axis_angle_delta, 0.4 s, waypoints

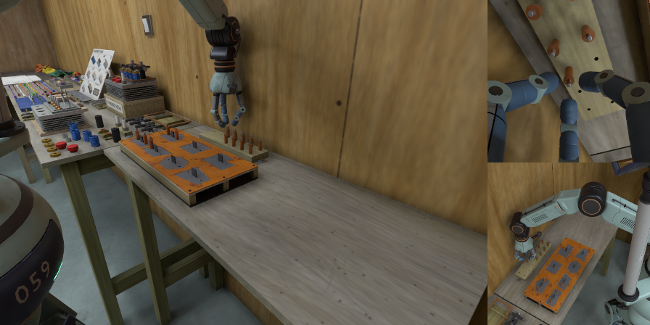R 312 552 40, 1 0 -100, -96 26 -1, 23, tips 0 -20 146, 17 10 147, -17 10 147. Base. Camera 343 -292 289, 2 91 -42, 100 -3 -2

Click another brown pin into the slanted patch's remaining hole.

position: 0.0 0.1 -2.7; rotation: 0.82 -0.53 -0.20 0.1; gripper: 1.3; thumb: 0.0 0.5 0.1; index: -0.4 -0.3 0.0; middle: 0.5 -0.3 0.0
